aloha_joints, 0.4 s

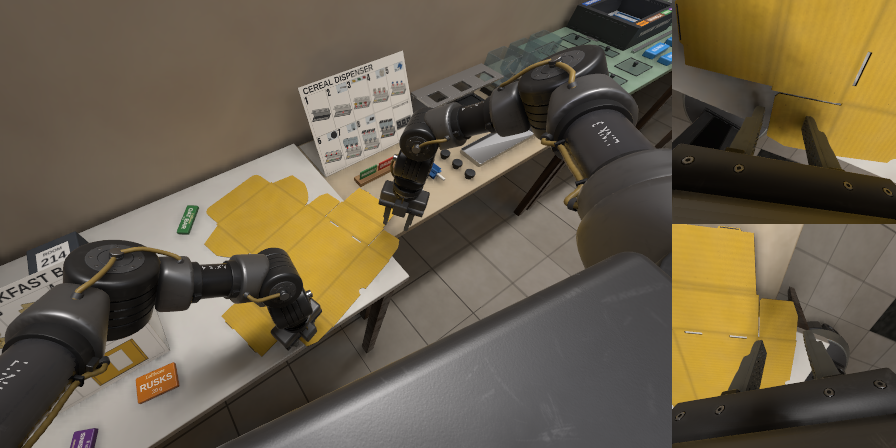R joints 81 41 -123 82 -50 1 -3, 512 -378 107, -2 5 -100, -70 -71 -2, 46. L joints 63 -10 -121 75 -55 -21 22, 367 -49 14, 3 -5 -100, 44 -89 6, 46. Torso joints 897. Base. Camera 115 -28 803, 53 -23 -81, -40 -92 0
[1.094, -0.181, -2.113, 1.306, -0.962, -0.366, 0.390, 0.42, 1.417, 0.721, -2.146, 1.429, -0.867, 0.021, -0.058, 0.42, 0.897, 0.000, 0.000, 0.000]

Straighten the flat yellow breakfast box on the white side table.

[1.083, -0.177, -2.114, 1.303, -0.949, -0.376, 0.380, 0.42, 1.392, 0.664, -2.206, 1.314, -0.797, 0.100, -0.865, 0.42, 0.895, 0.000, 0.000, 0.000]
